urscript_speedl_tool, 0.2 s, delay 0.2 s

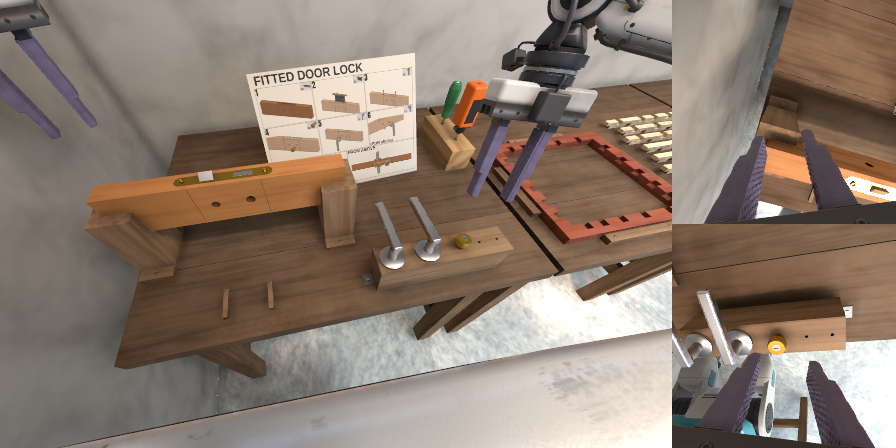R 274 322 314, -11 93 -34, 99 8 -10, 50. L -416 221 363, 0 100 0, 80 0 60, 38. Base. Head -10 53. Camera 519, 0 80 60, 100 0 0

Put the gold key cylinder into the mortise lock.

speedl(in_tool([-0.008, -0.027, 0.137, -0.09, -0.43, 0.16]), a=5) # right
rq_move(156) # right
speedl(in_tool([0.000, 0.000, 0.000, 0.00, 0.00, 0.00]), a=5) # left
rq_move(178) # left
set_base([0.000, 0.000, 0.00])
set_head([0.00, 0.00])
